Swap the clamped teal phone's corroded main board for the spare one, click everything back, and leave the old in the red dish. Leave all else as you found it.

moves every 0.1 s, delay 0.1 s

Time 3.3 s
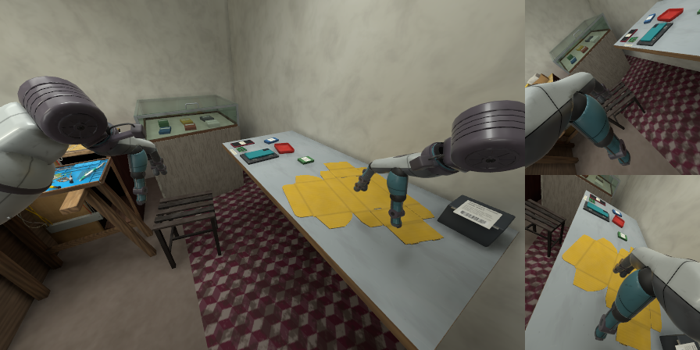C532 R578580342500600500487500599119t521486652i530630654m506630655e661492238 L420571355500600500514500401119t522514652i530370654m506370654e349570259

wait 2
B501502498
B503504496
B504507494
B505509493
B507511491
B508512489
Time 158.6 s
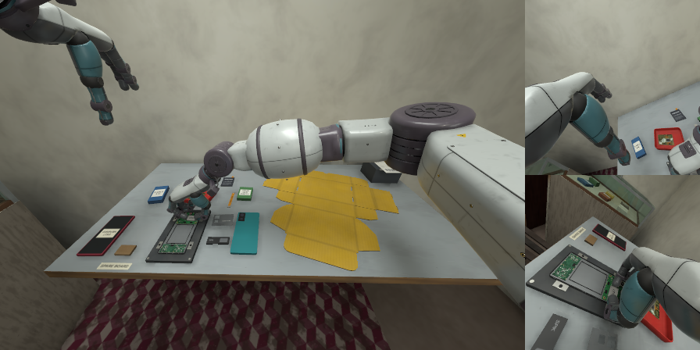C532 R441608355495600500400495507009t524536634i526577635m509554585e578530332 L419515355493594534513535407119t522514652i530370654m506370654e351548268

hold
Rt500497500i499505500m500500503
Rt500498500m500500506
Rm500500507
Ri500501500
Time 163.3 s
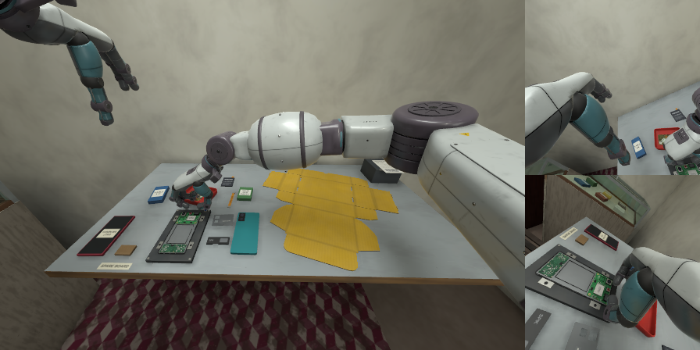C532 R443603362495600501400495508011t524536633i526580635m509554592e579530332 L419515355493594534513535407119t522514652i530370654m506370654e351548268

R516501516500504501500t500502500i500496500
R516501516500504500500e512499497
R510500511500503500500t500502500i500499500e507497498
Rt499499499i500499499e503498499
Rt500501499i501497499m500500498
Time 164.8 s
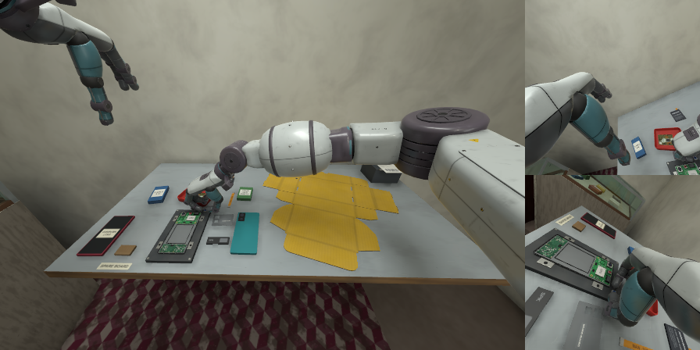C532 R449610365494600501401494514003t524541633i527575635m509554592e584533331 L419515355493594534513535407119t522514652i530370654m506370654e351548268

Rt500500501
hold
Rt500501501i500499500
Rt500504501i500496501
hold
Rt500504500i500495500
Rt500503500i501495500
Rt500499500i500499500
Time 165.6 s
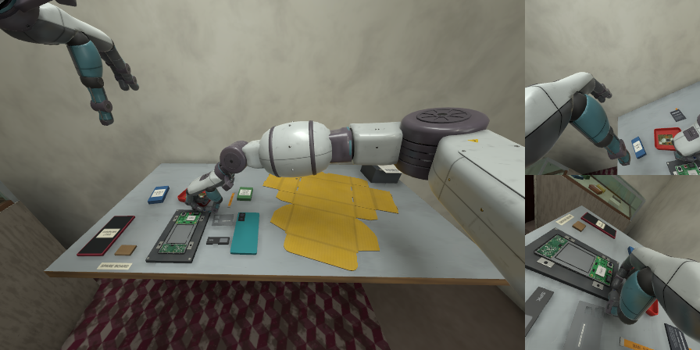C532 R449610365494600501401494514000t524546633i527571636m509554592e584533331 L419515355493594534513535407119t522514652i530370654m506370654e351548268

Rt500501499i500498499m500500499
Rt500503498i500497498m500499496
hold
R500500500m500500496
R500498500i501496498m500500496
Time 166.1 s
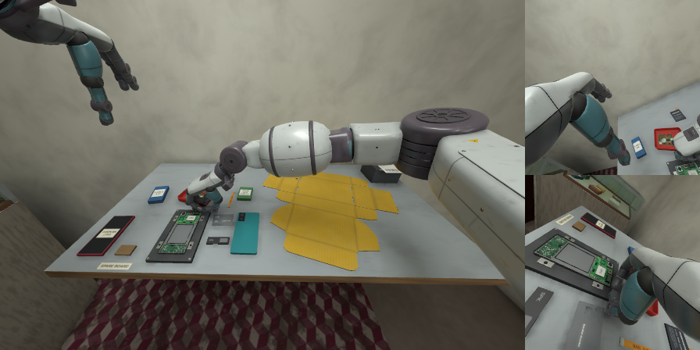C532 R449610365494600501401494514000t524545633i527571636m509553589e584533331 L419515355493594534513535407119t522514652i530370654m506370654e351548268

R500496500m500500496
R499493499
R495490496m500500496
R488488492
R478491486
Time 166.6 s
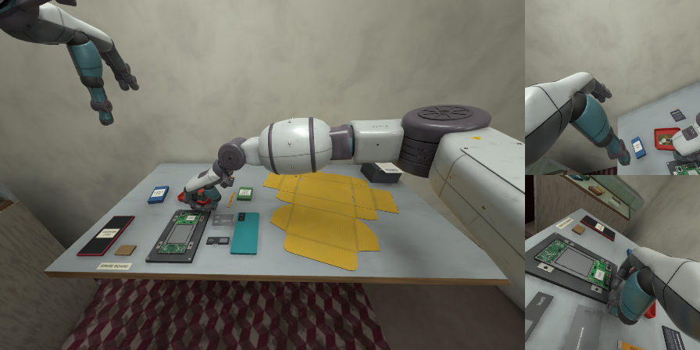C532 R448607364494600501401494514000t524545633i527570635m509554583e584531331 L419515355493594534513535407119t522514652i530370654m506370654e351548268

R470496480m500501498e475488504
R470501480e473489504
R475502484500501500500
R483504489
R490506492
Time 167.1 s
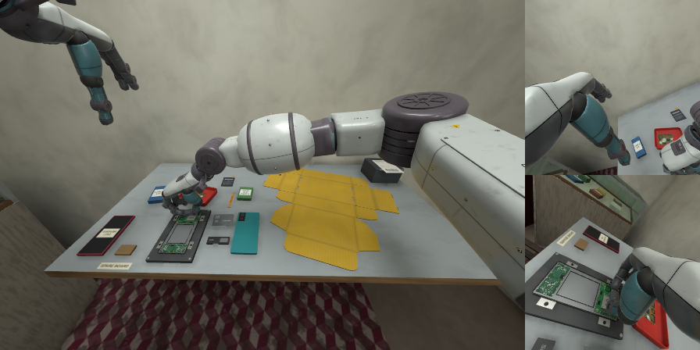C532 R435606356494600501401494515000t524545633i527570635m509555581e574526332 L419515355493594534513535407119t522514652i530370654m506370654e351547268

R495507496
R497506498
hold
R500501500
hold
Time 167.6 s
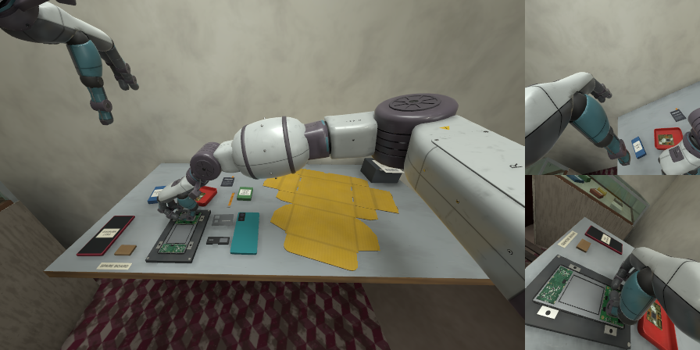C532 R432608354494600501401494515000t524545633i527570635m509555581e570527333 L419515355493594534513535407119t522514652i530370654m506370654e351547268

hold
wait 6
Rt501503499i500498499
Rt500501500i500499500
Rt500499500i500501500
hold
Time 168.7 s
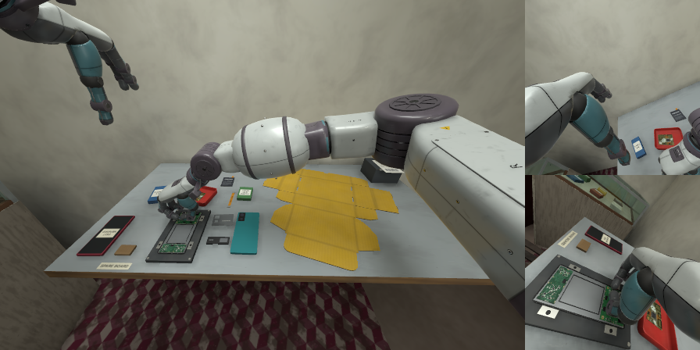C532 R433608354494600501401494515000t524545633i527570636m509555581e571527333 L419515355493594534513535407119t522514652i530370654m506370654e351547268

Rt500498500i500501500
Rt500498500i500502500
Rt500496500i500503500
Rt500496500
Rt500496500
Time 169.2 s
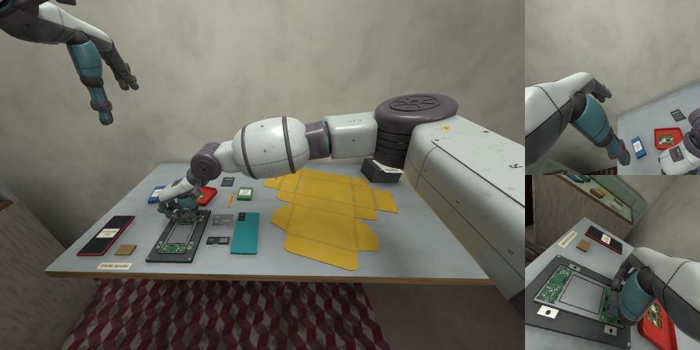C532 R433608354494600501401494515001t524543633i527573636m509555581e571527333 L419515355493594534513535407119t522514652i530370654m506370654e351547268

hold
Rt500498501
R499501501
R497500501500501500500
R497501501
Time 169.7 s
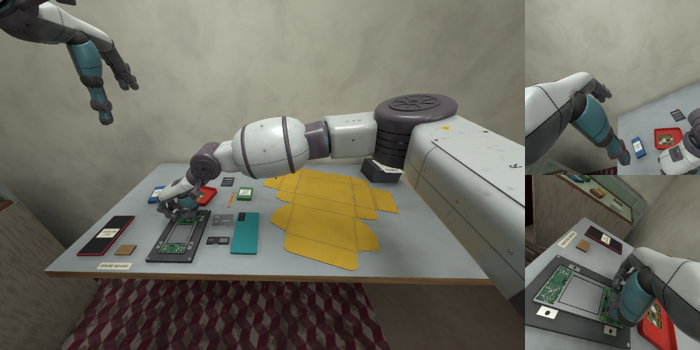C532 R432608354494600501401494515004t524540633i527574636m509555581e570527333 L419515355493594534513535407119t522514652i530370654m506370654e351547268

R498501501
R499501500t500501500
R499501500
hold
R500500500
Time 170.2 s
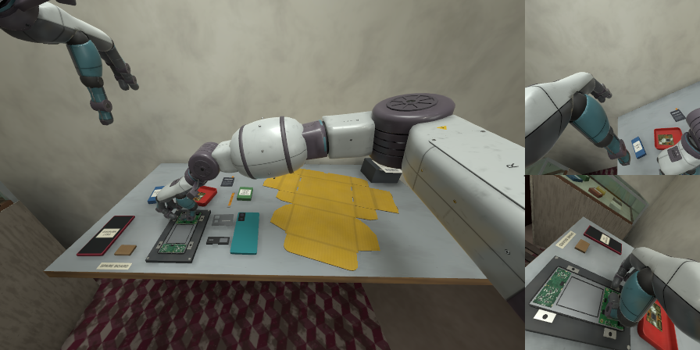C532 R431608355494600501401494516003t524541633i527574636m509555581e569527333 L419515355493594534513535407119t522514652i530370654m506370654e351547268

R501500498
R502499496t500501501
R502499493
R501499491t500501500m500500501e500493499
R498500493i500501500m500499506
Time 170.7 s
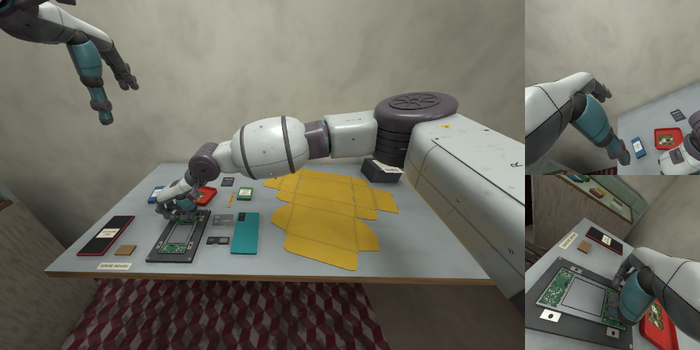C532 R432608352494600501401494516003t524541634i527574636m509555581e570527333 L419515355493594534513535407119t522514652i530370654m506370654e351547268

R495500497i499501500m500500507
R492501500m500500508
R490501502m500500506
R492501503m500500505
R497501503
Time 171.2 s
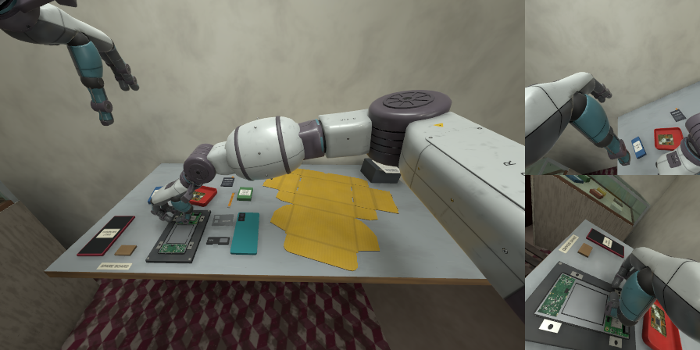C532 R429609352494600501401494516002t524542633i526575636m509554591e567526333 L419515355493594534513535407119t522514652i530370654m506370654e351548268

R500500503
R500500503
hold
R500500501
hold
hold
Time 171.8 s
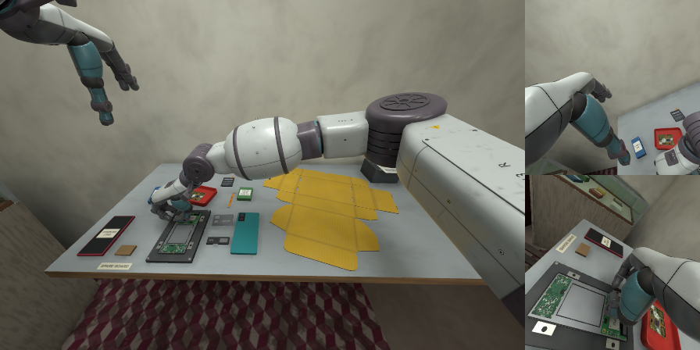C532 R428609353494600501401494516002t524542633i526575636m509554592e566527333 L419515355493594534513535407119t522514652i530370654m506370654e351548268

R500498499
R500496498
R500493499
R502492501
R504491505
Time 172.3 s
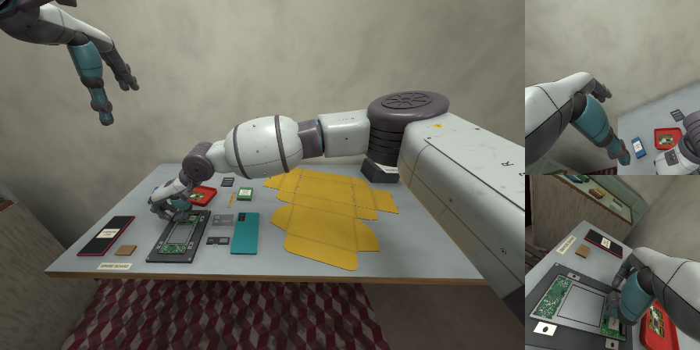C532 R428607353494600501401494516002t524542633i526575636m509554592e567526333 L419515355493594534513535407119t522514652i530370654m506370654e351548268

R507491509e506497499
R510493513500499500500e508499499
R511495514
R507497510
hold
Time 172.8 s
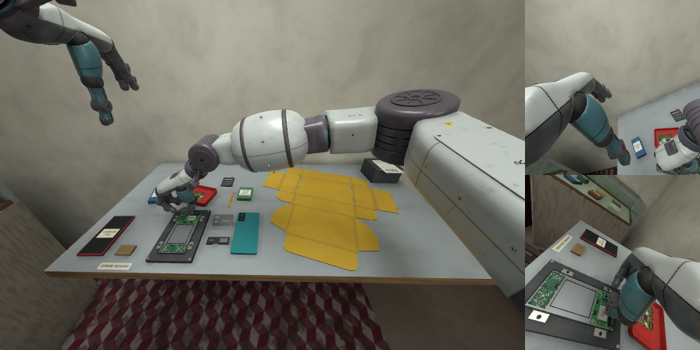C532 R432603357494600501401494515002t524542633i526575636m509554592e570526333 L419515355493594534513535407119t522514652i530370654m506370654e351548268

R500500500
hold
R501501500t500498500i500501500
R506501502500499500500t500494500i499505500
R512500503500498499500t500492500i499507500
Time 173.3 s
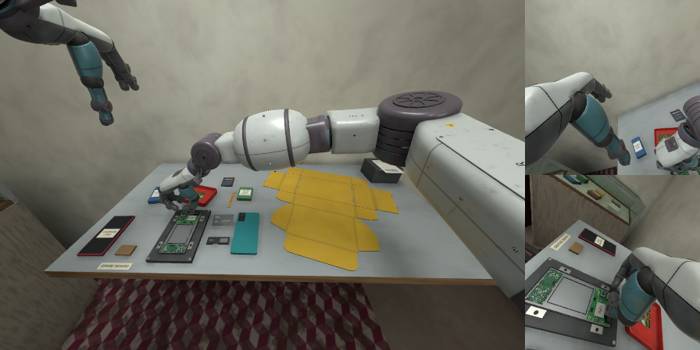C532 R433603358494600501401494515002t524542633i526575636m509554592e571526333 L419515355493594534513535407119t522514652i530370654m506370654e351548268

R519500505500496499500t500494500
R522500505500494499500
R516500504e514505498
R506500502
R500500500
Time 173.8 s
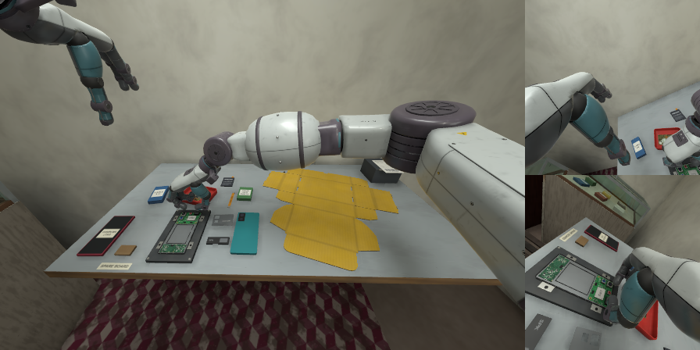C532 R441603360495600501400495508013t524535633i526582636m509554593e578529332 L419515355493594534513535407119t522514652i530370654m506370654e351548268

hold
R500500499
R499504493500502500500
R498507487500504500500
R498510487500505500500
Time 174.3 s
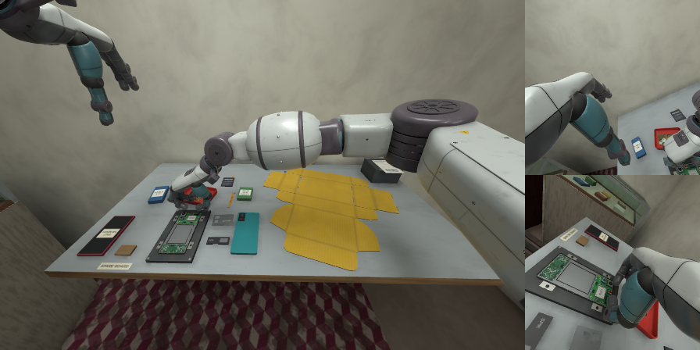C532 R441603359495600501401495509013t524534633i526582636m509554593e578529332 L419515355493594534513535407119t522514652i530370654m506370654e351548268

R499510492500505500500e500492499
R500510497e498497500
R500507500e500500500
R499504501
hold
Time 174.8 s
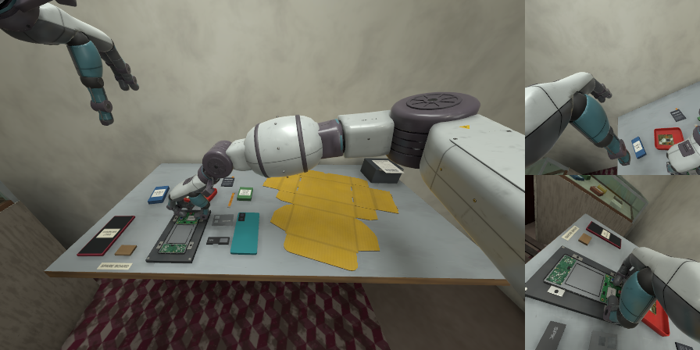C532 R441608356495600501401495515013t524534633i526582636m509554593e578526332 L419515355493594534513535407119t522514652i530370654m506370654e351548268

R499501500
R499501500i500501500
hold
R500501500
R501500498
R502499495
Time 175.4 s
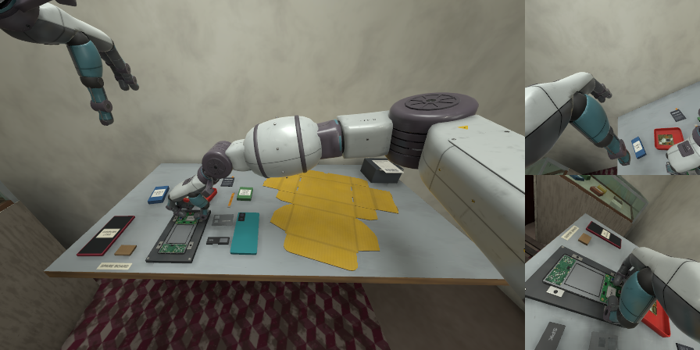C532 R440608356495600501401495515013t524534633i526582635m509554593e577527332 L419515355493594534513535407119t522514652i530370654m506370654e351548268

R502499489
R500499485
R498499488
R494499496
R488501501e488499502
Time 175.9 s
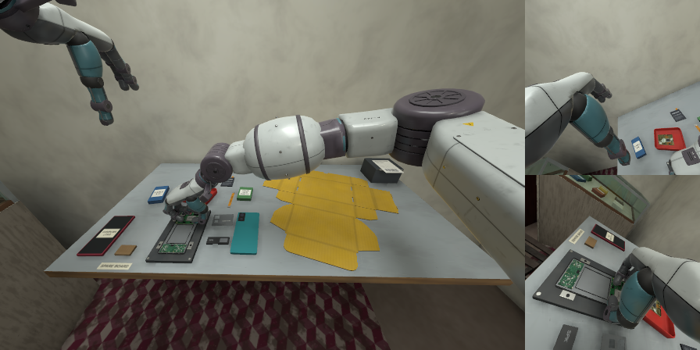C532 R440608351495600501401495515014t524534633i526582635m509554593e578525331 L419515355493594534513535407119t522514652i530370654m506370654e351548268

R483502502e482500503
R487501503e487500502
R494500503
R500500503
R501500502
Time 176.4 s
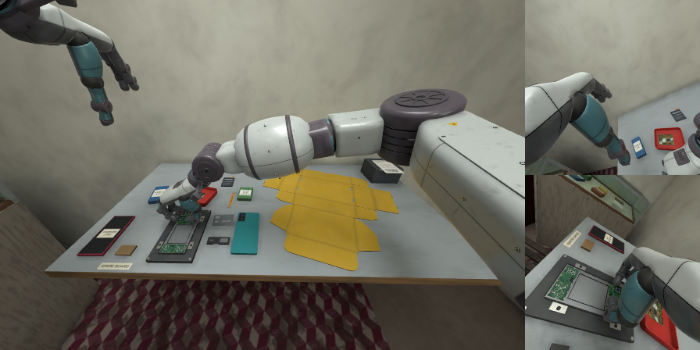C532 R435608352495600501401495515014t524534633i526582635m509554593e572525332 L419515355493594534513535407119t522514652i530370654m506370654e351548268

R500500503
hold
hold
hold
R500499498
R501496497
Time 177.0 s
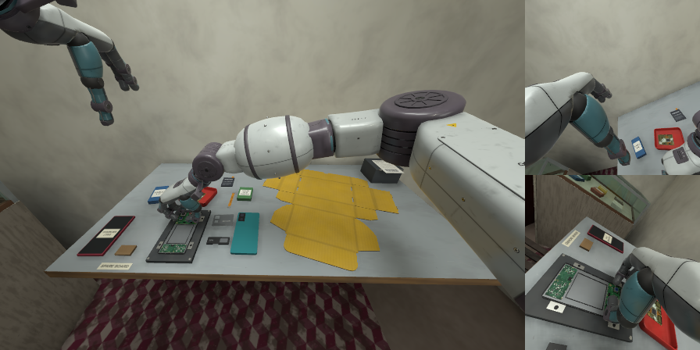C532 R435608353495600501401495515014t524534633i526582635m509554593e572526332 L419515355493594534513535407119t522514652i530370654m506370654e351548268

R501492498
R503490502
R507490509500497500500
R511491516500495500500
R514495520500495500500
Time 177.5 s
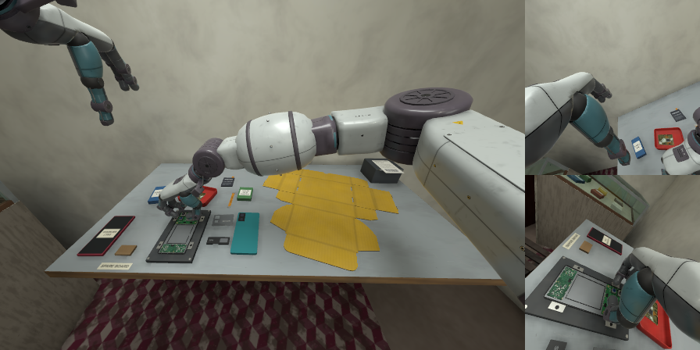C532 R436605353495600501401495514014t524534633i526582635m509554593e574525332 L419515355493594534513535407119t522514652i530370654m506370654e351548268

R514498520499495500500e509512500
R509499513
R503499505500499500500
hold
hold
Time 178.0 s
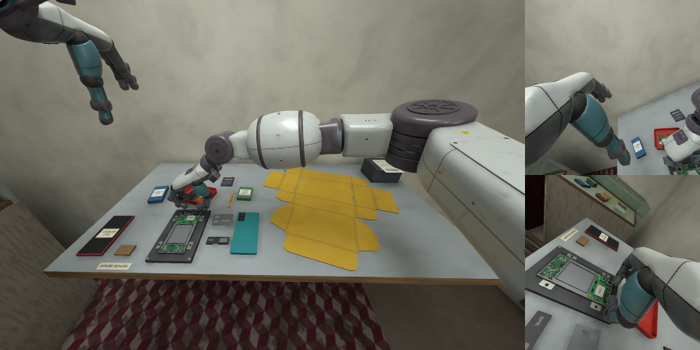C532 R441602361495600500400495507014t524534633i526582635m509554593e578529332 L419515355493594534513535407119t522514652i530370654m506370654e351547268

R496502492500501500500t500502500i500498500
R492504484500503500500t500505500i500495500
R489506479500505501500
R490505479500505501500i501495500e494485499
R493508484500504501500i500496500
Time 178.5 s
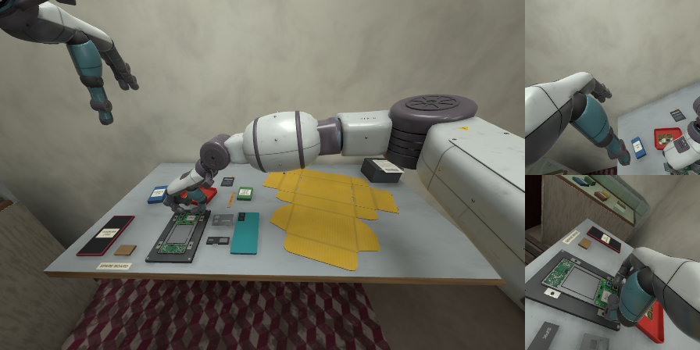C532 R439604355494600500401494511008t524538633i526579635m509554593e577527332 L419515355493594534513535407119t522514652i530370654m506370654e351547268

R496509491500503500500
R498510497t500501500
R499507500t500499500i500499500
R500504502t500502499i500497499m500500497
R501501502t500502500i500500501m500500501
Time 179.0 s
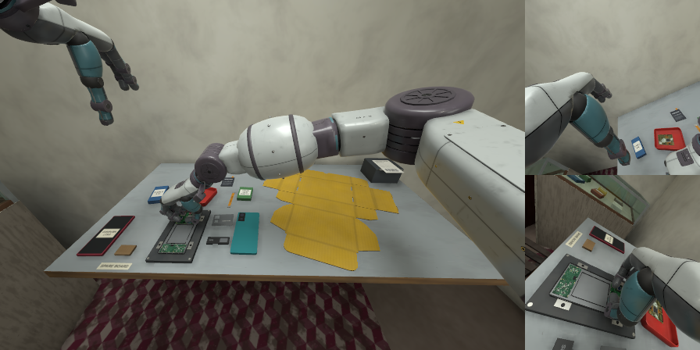C532 R436608351494600501401494516004t524540633i527575635m509554593e574525332 L419515355493594534513535407119t522514652i530370654m506370654e351548268

R501500502t500502500i500499500m499500500
R500500502i500501500m500500502
R500500502
Ri500501500
R500500501
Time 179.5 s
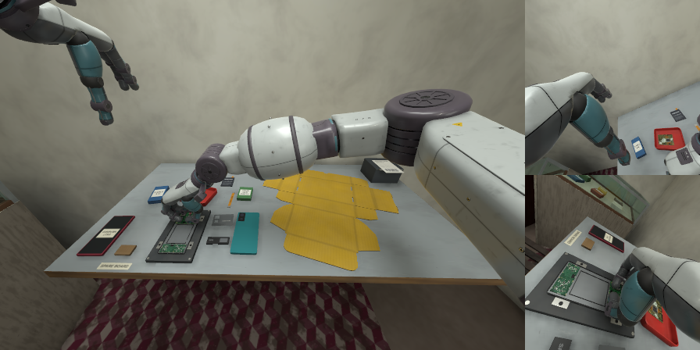C532 R437609352494600501401494516002t524542633i527574635m509554593e574525332 L419515355493594534513535407119t522514652i530370654m506370654e351548268

R500500500
R500500498
R500499497
R500496497
R500493498
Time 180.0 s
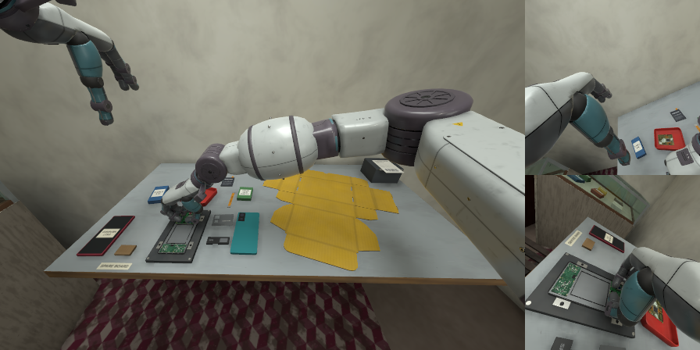C532 R437608351494600501401494516002t524542633i527575635m509554593e574525332 L419515355493594534513535407119t522514652i530370654m506370654e351548268

hold
R500498500
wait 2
R500496502t500496500i500504500
R502492505500499500500t500493500i499507500
R505491510500497500500t500493500i499507500e505499499
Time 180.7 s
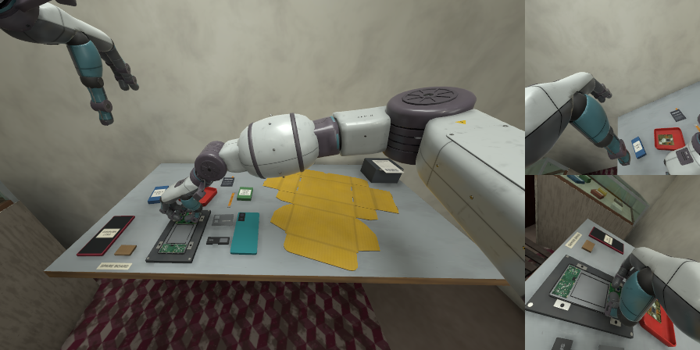C532 R437606351494600501401494515003t524541633i527575635m509554593e575524332 L419515355493594534513535407119t522514652i530370654m506370654e351548268

R508493515500495500500e505506500
R510495520500495499500
R510498521500496499500
R507499514500497500500
hold
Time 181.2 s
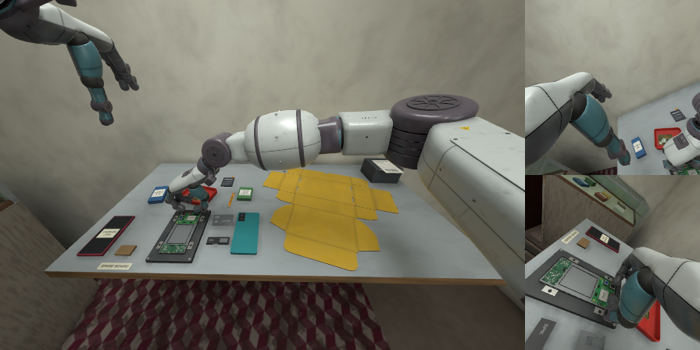C532 R441603359495600500400495509013t524534633i526582635m509554593e577528332 L419515355493594534513535407119t522514652i530370654m506370654e351548268

hold
hold
hold
hold
R502501507t500496500i500503500
